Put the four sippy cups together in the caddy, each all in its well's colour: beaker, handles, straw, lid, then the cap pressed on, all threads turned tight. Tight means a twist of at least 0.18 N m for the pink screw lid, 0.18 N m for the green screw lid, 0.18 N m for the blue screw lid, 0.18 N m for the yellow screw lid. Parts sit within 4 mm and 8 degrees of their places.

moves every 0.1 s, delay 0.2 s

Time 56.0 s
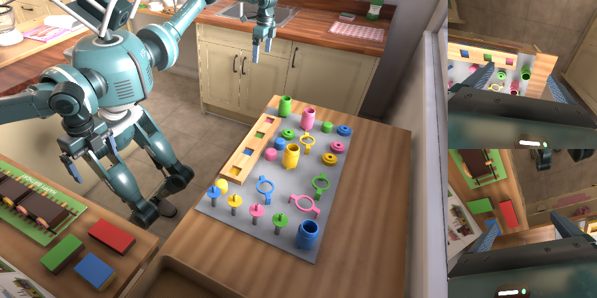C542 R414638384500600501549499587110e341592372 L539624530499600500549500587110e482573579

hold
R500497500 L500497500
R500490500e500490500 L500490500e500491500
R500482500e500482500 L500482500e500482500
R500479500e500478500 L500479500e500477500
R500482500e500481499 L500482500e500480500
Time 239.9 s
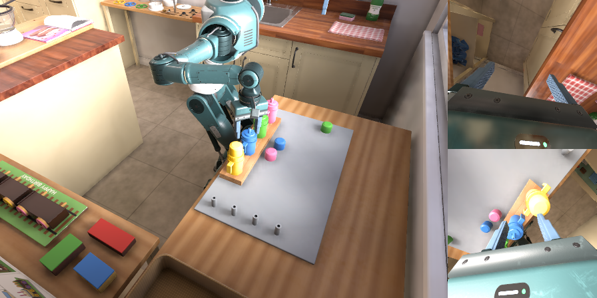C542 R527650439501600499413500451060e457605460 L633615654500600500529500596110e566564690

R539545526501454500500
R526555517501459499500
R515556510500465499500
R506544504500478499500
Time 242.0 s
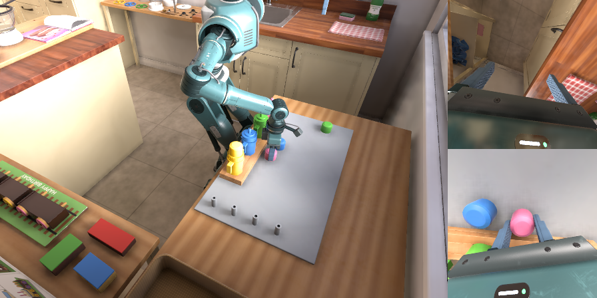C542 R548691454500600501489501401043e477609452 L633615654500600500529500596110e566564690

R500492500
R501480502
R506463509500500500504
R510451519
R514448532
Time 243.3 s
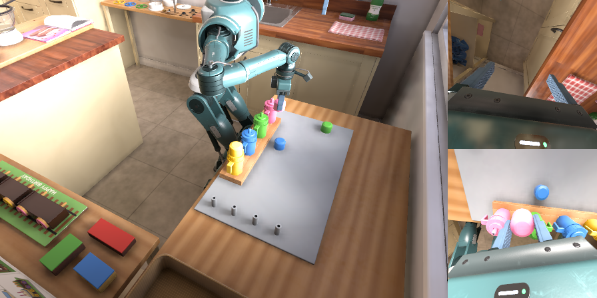C542 R555653494499600500489500401043e496606450 L633615654499600500529500596110e566564689

R494508522
R498509508
hold
R500501501
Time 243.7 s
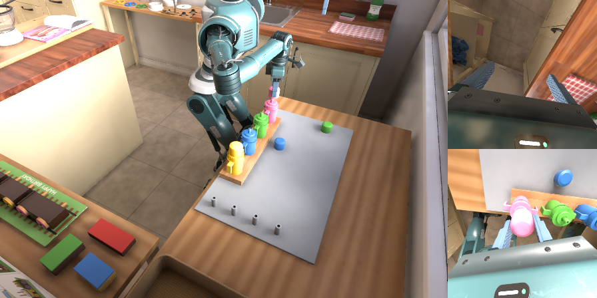C542 R551654508499600500489500401043e504607451 L633615654499600500529500596110e566564689

hold
R500501500
R500504500
R500509500
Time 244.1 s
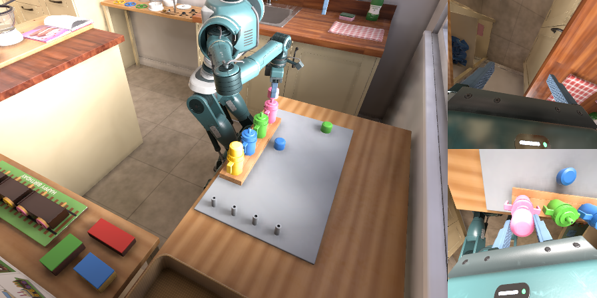C542 R551654509499600501489500401044e504607451 L633615654500600500529500596110e566564690

R500515500
R499519500
R500517500e498501499
R500514500
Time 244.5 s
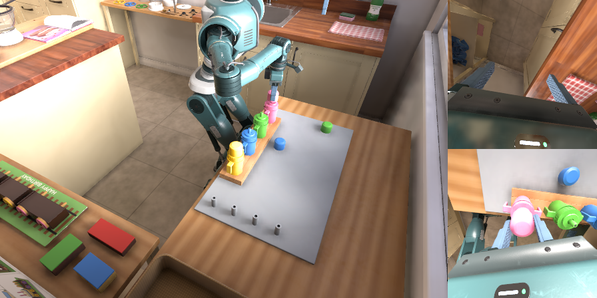C542 R551660509499600501489501401045e503609451 L633615654500600500529500596110e566564690

R500511500500500500490
R499510500
R500510500
hold
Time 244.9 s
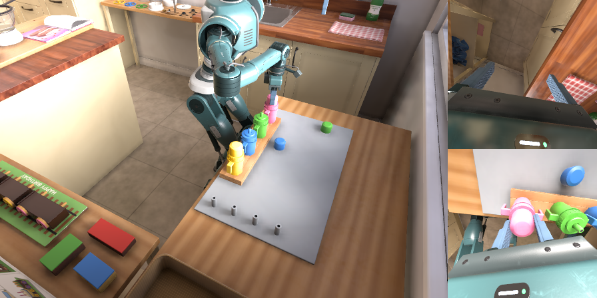C542 R551663509499600500489500401045e503608451 L633615655500600500529501596110e566564690

R500507500
R500503500
R500500500
R500498500
R500497500
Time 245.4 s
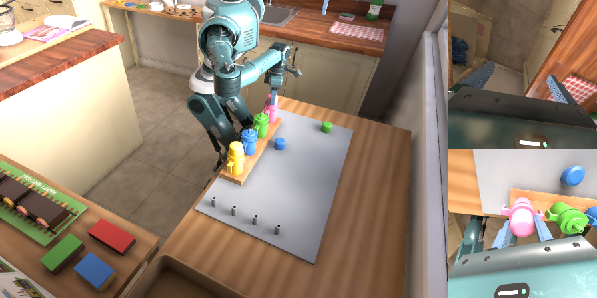C542 R551663509499600501489501401045e503609451 L633615654499600500529500596110e566564690

hold
hold
hold
R500501500
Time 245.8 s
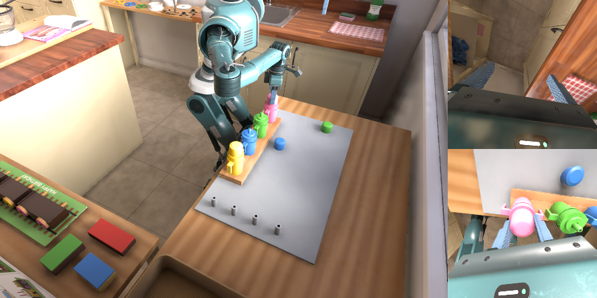C542 R551662509499600501489501401045e503608451 L633615654500600500529500596110e566564689

R500502500500500500515
hold
hold
hold
hold
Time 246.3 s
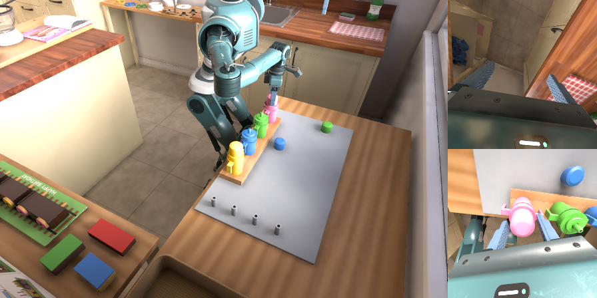C542 R551662509499600501489501401060e503609451 L633615654500600500529500596110e566564689

hold
R500492500
R501484500
R506480499
R514482498
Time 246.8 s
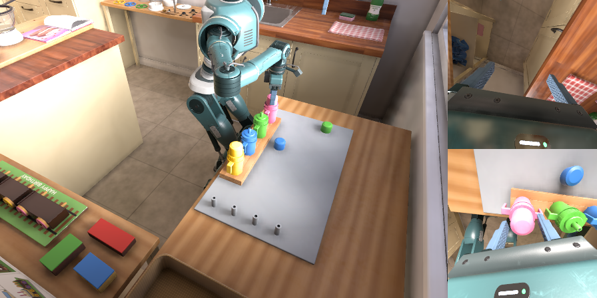C542 R551659509499600501489500401060e503608451 L633615654500600500529500596110e566564689

R530493496
R544507493
R553519491
R558524491
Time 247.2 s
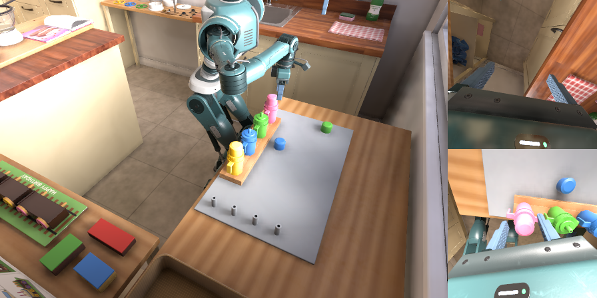C542 R565657506498600501489501401060e511607452 L633615654500600500529500596110e566564689

R560526491e538508513
R559526490e538507516
R560526490499500498500e537507518
R559526491e537510521
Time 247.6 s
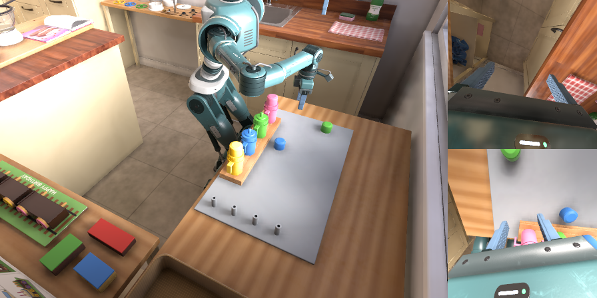C542 R586666503498600501489501401060e527611457 L633615654500600500529500596110e566564689

R555526491
R549526492
R535522494
R520517496
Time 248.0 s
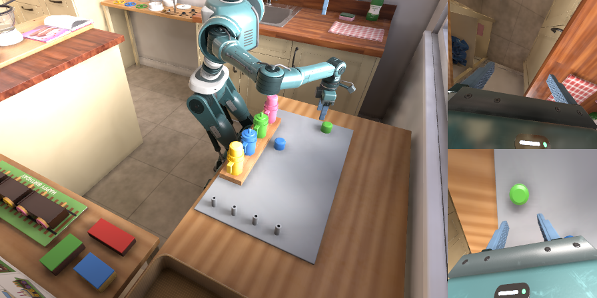C542 R611678500499600500489500401060e542615467 L633615654500600500529500596110e566564689

R509509498
hold
hold
hold
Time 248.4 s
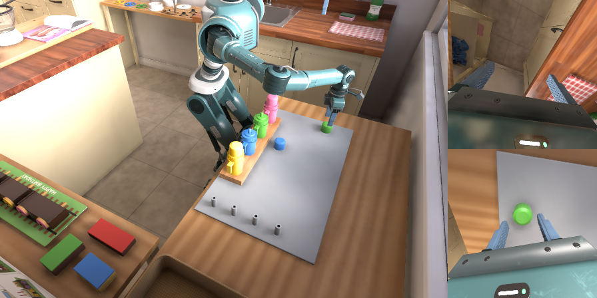C542 R615681499500600500489500401060e546617470 L633615654500600500529500596110e566564689

hold
hold
R499500499
hold
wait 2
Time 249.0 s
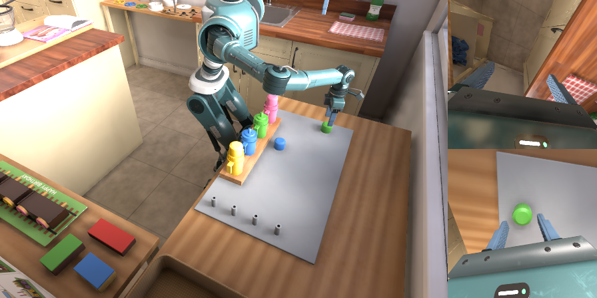C542 R614681499500600500489500401060e545617470 L633615654499600500529500596110e566564689

R501505501
R501511501
R500519500
R500522500
R500520500
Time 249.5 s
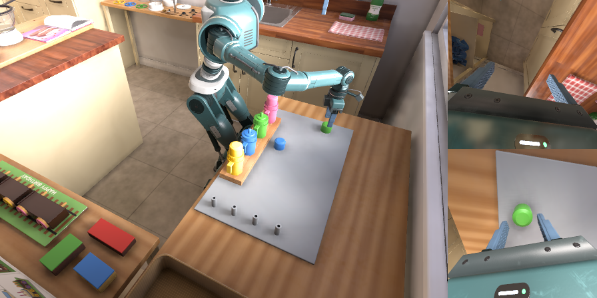C542 R615685499500600500489500401060e546619471 L633615654499600500529500596110e566564689

R500513501501500499476
R500507500
hold
hold
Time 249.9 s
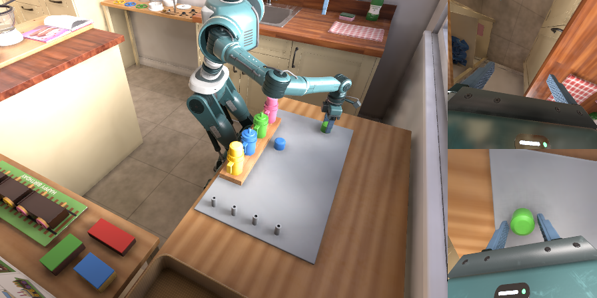C542 R614691499500600501489501401053e545622471 L633615654499600500529500596110e566564689

hold
hold
hold
hold
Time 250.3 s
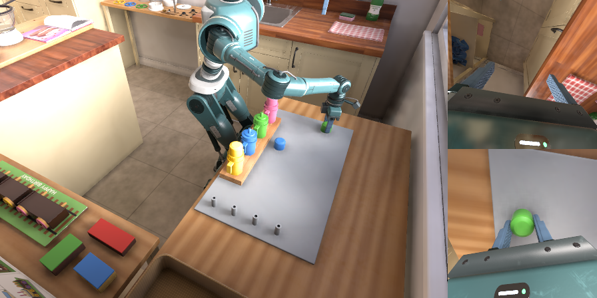C542 R615692499500600501489501401043e545622471 L633615654500600500529500596110e566564689

hold
R498494500
R495486499
R482476496
R468471492
R455470490
R448471489
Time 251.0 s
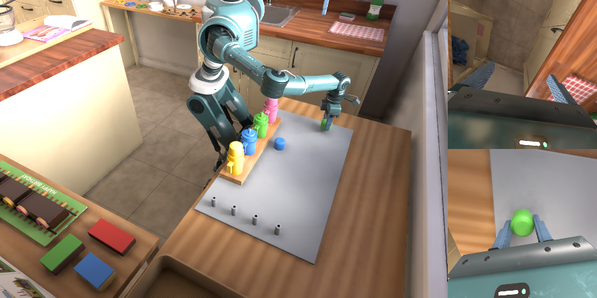C542 R610685498501600501489501401043e539618465 L633615654499600500529501596110e566564689

R445471488
R445472488
R445473489
R445473489
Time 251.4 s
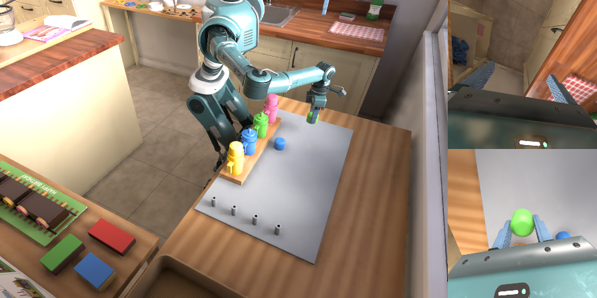C542 R588673493501600501489501401043e520613455 L633615654499600500529501596110e566564689

R444473488
R444473488
R444473488
R445475488
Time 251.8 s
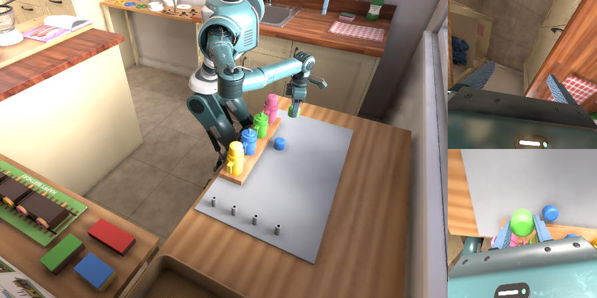C542 R566661488501600501489501401043e497609450 L633615654499600500529501596110e566564689

R449481489
R455489491
R469500494
R484508497
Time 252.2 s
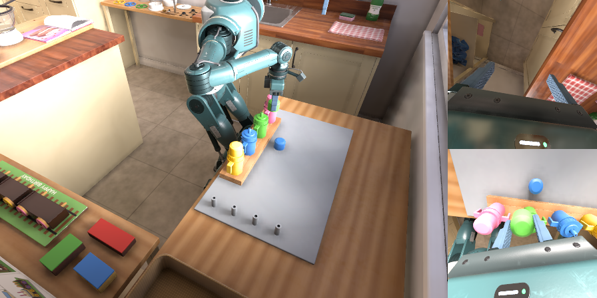C542 R544652484501600501489501401043e473606453 L633615654499600500529501596110e566564689

R494508499
hold
hold
hold
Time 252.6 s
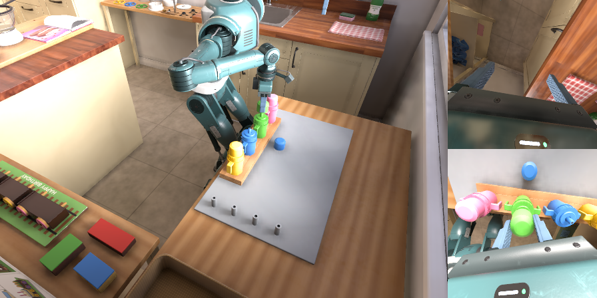C542 R538654482500600501489501401043e468606455 L633615654499600500529500596110e566564689

R501505500
R501510500
R500515500
R499518500
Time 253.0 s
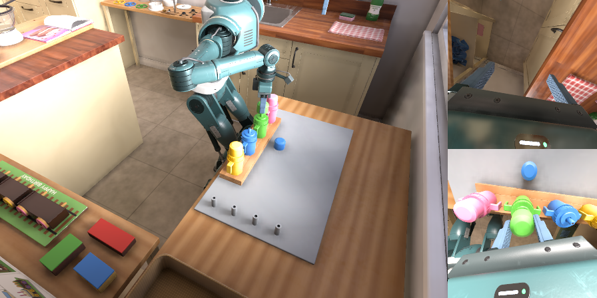C542 R538656482500600501489501401045e468606455 L633615654500600500529500596110e566564689

R500517500
R500514500
R500511500
R500511500
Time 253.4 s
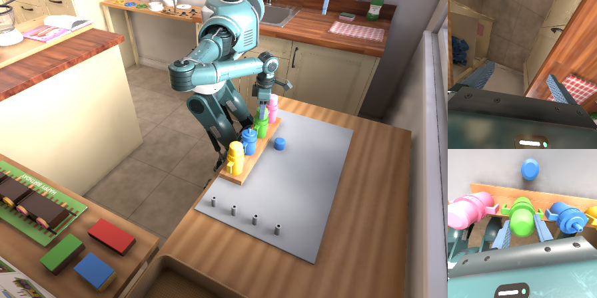C542 R538663483500600501489501401045e467606455 L633615654500600500529500596110e566564689

hold
hold
R500506500
R499503500
R499499500
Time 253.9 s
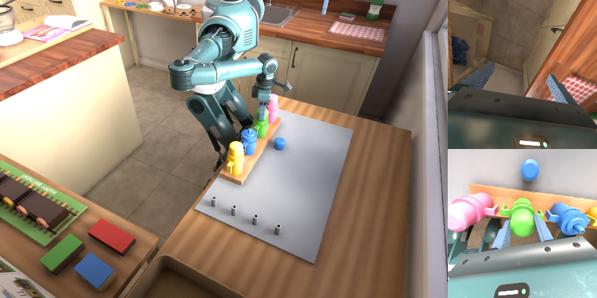C542 R538663483501600501489501401045e467606455 L633615655500600500529501596110e566564690

R500497500
R500496500
hold
hold
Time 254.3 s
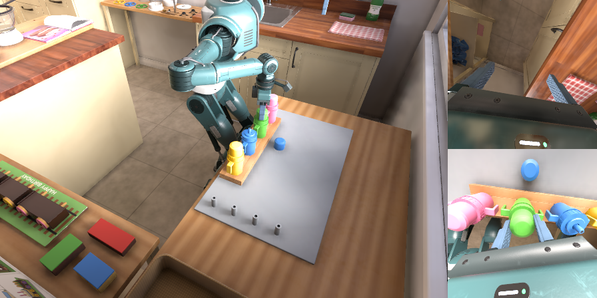C542 R538663482501600501489501401045e467606455 L633615654499600500529500596110e566564689

hold
R500502500
R500503500500500501515
hold
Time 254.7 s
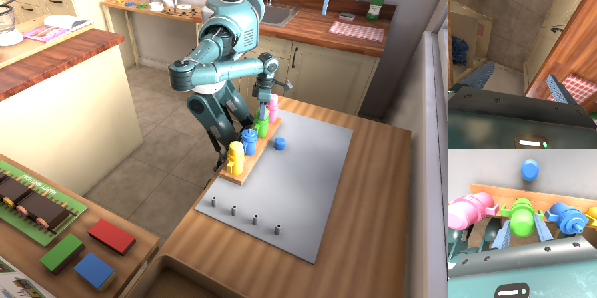C542 R538663482501600501489501401045e467606455 L633615654500600500529500596110e566564689

R499501501
hold
hold
hold
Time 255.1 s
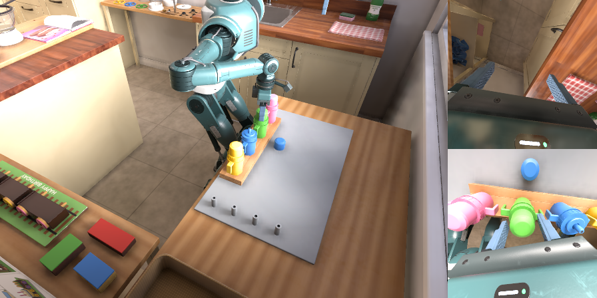C542 R538663483500600501489501401060e468606455 L633615654500600500529500596110e566564689

R500492500
R501483499
R507476496
R515476491
R529485482
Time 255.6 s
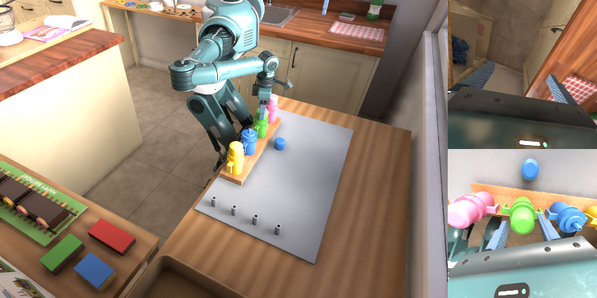C542 R538659482500600501489501401060e468606455 L633615654500600500529500596110e566564689

R540500475
R539523476
R531542481
R519555488e516505498 Le501500500
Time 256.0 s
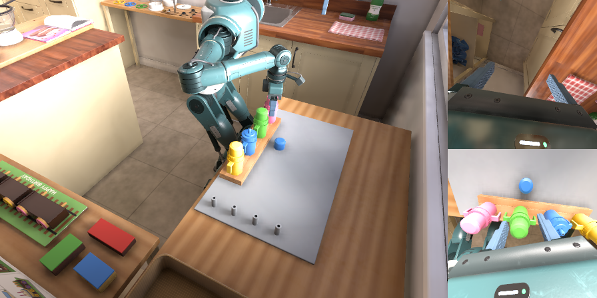C542 R551655475500600501489501401060e481607451 L633615654500600500529500596110e566564689

R510557493
R504545497499500499500
R500530500
R500514500
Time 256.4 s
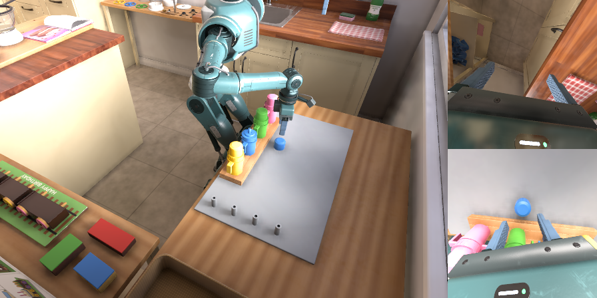C542 R558676470499600501489501401060e487610451 L633615654500600500529500596110e566564690

R500505500
hold
hold
R499504500
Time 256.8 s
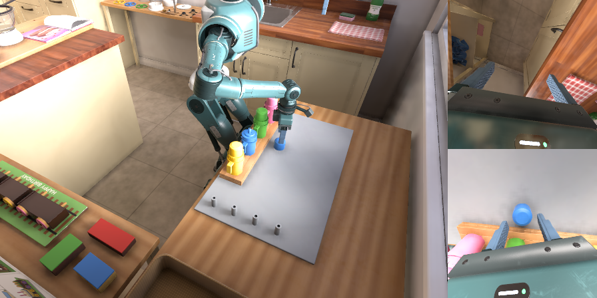C542 R559681470500600501489501401060e487611451 L633615654500600500529500596110e566564690

R500510500
R500518500
R500522500
R499519500
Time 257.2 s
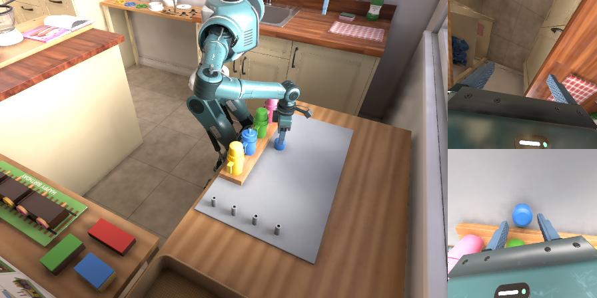C542 R559684470500600501489501401060e488611451 L633615654500600500529500596110e566564690

R500512500500500500476
R500506500
R500503500
R500501500
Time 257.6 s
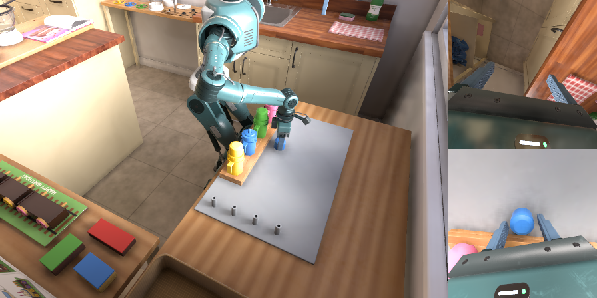C542 R558691470500600501489501401050e489613451 L633615654500600500529500596110e566564690

hold
hold
hold
hold
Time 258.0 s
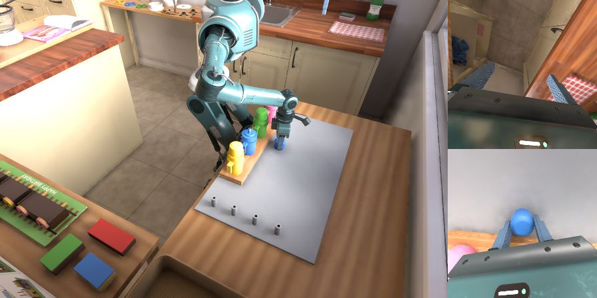C542 R558691470500600501489501401044e489613451 L633615654500600500529500596110e566564690

hold
R500492500
R499480498
R495462493
R490449487
R481444479
R471446473
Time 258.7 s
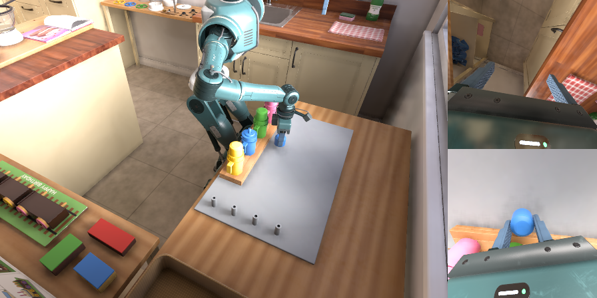C542 R557680468500600501489501401044e484610451 L633615654499600500529500596110e566564690

R459452473
R451459478e451496515
R448470487e451501520
R450480496
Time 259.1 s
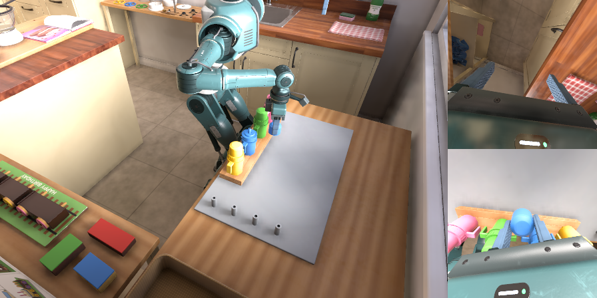C542 R544659458500600501489501401044e465606456 L633615654499600500529500596110e566564690

R463494500
R479505502
R491508501
hold
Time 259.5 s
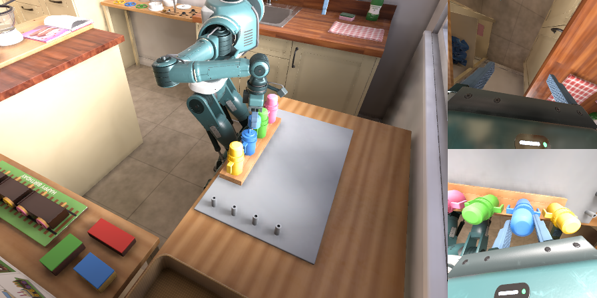C542 R526652456500600500489500401044e451606464 L633615654500600500529501596110e566564690

hold
hold
R501505500
R501510500
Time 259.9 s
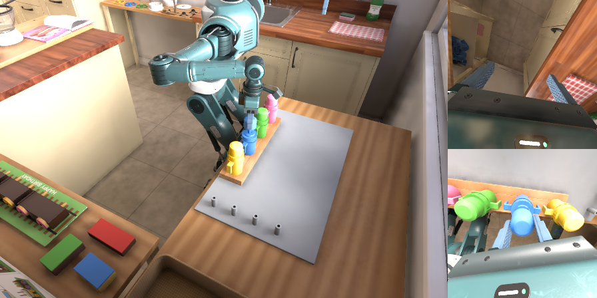C542 R525654456500600501489501401044e450606464 L633615654500600500529500596110e566564690

R501515501
R500518501
R500517500
R500515500
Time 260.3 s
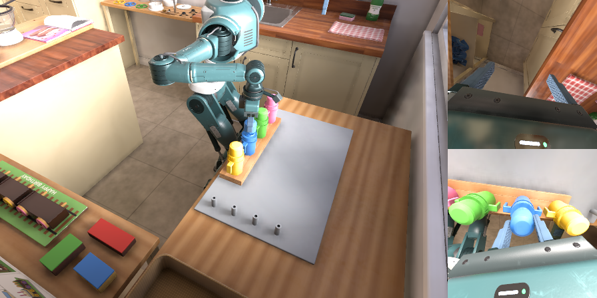C542 R525660456500600501489501401045e450606464 L633615654500600500529500596110e566564690

R500512500
R500511500
hold
hold
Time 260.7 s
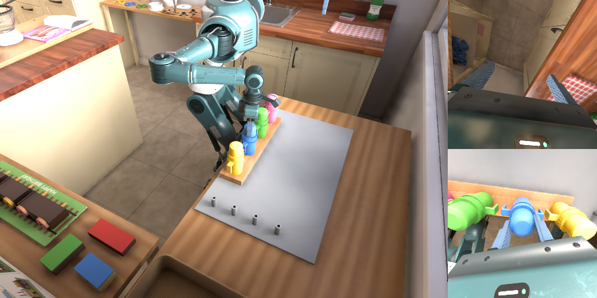C542 R525663456500600500489500401045e450605464 L633615655500600499529501596110e566564690

R500506500
R500503500
R500500500
R500497500e501504499
hold
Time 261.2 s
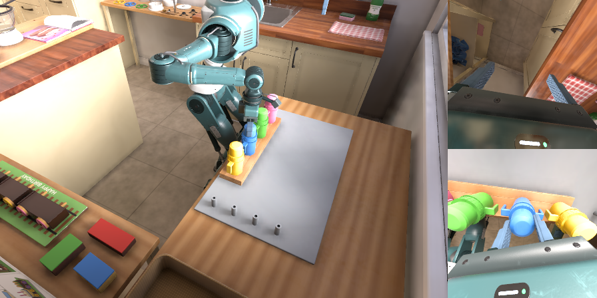C542 R525663456500600500489500401045e450605464 L633615654499600500529501596110e566564690

R500497501
hold
hold
hold
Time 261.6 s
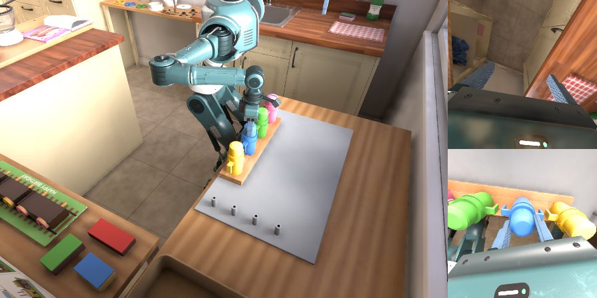C542 R525662456500600500489500401045e450606464 L633615654500600500529500596110e566564690

hold
R500502500
R500503500500500500515
hold
hold
